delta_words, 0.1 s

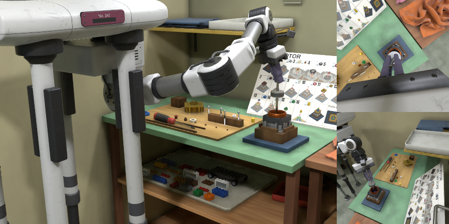R 372 296 1460, 34 93 13, 37 -1 -93, 8. Base. Camera 1309, -1 27 96, 100 2 0

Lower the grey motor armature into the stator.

R right 1 away 1 tipaway 0 close 8 B500500500
